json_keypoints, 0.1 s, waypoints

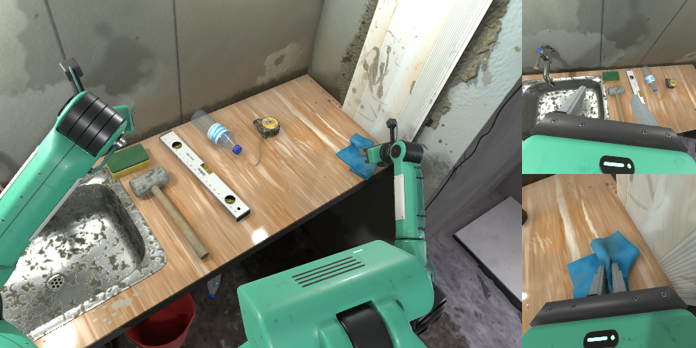R 512 -735 923, 69 -15 -71, -21 -98 0, 12. L 632 50 1341, 68 -19 -71, -27 -96 -1, 85. Camera 38 177 1925, 45 -43 -78, -59 -80 10
{"right": {"points": [429.8, -717.7, 1008.8, 515.6, -719.6, 923.4, 508.7, -751.3, 923.3]}, "left": {"points": [550.7, 73.0, 1425.9, 618.1, -0.2, 1340.6, 646.7, 100.9, 1341.2]}}

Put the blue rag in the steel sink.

{"right": {"points": [430.8, -718.4, 1004.3, 515.1, -722.3, 918.0, 509.5, -748.2, 917.8]}, "left": {"points": [552.2, 72.1, 1425.1, 618.9, -1.6, 1339.9, 648.6, 99.1, 1340.6]}}
